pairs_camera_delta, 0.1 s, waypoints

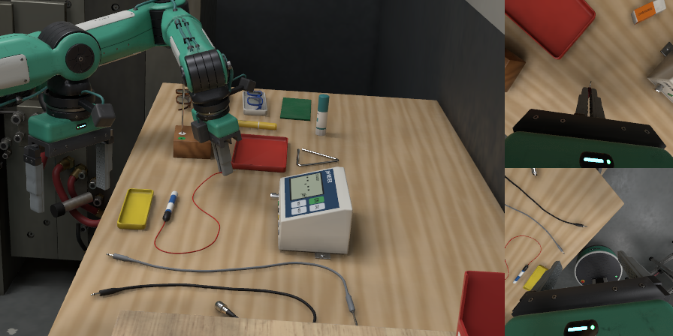R -263 34 1221, -6 93 37, -63 25 -73, 110. L -54 -1 1661, 17 86 48, 49 35 -80, 5. Camera 659, 6 -93 -37

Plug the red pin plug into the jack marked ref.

R: position x=+0 y=+0 z=+0 rotation rx=+0.0 ry=+0.0 rz=-0.1 | L: position x=+6 y=+20 z=-47 rotation rx=-0.6 ry=+8.8 rz=+3.6 grip=-5
